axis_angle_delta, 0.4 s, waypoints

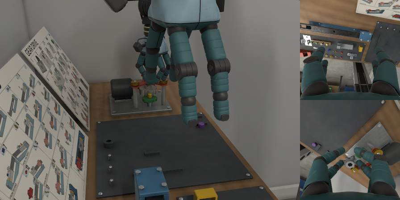R 347 -365 990, 0 0 -100, 60 -80 0, 19, tips 18 -19 130, 19 17 129, -19 24 131, -19 -23 131. L 489 163 1156, 0 0 -100, 0 -100 0, 112, tips 19 66 131, 19 -66 131, -19 -66 131, -19 66 131. Base. Camera 627 473 1286, -28 -88 -39, -95 31 -2

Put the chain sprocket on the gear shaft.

right position: 0.5 -9.0 1.6; rotation: -0.04 -0.02 1.00 6.3; gripper: 1.9; thumb: 0.0 0.0 0.0; index: 0.0 0.0 0.0; middle: 0.0 -0.7 -0.2; ring: 0.0 0.7 -0.2
left position: 0.0 0.0 0.0; rotation: -0.07 -0.99 -0.11 0.1
base: 0.0 0.0 0.1
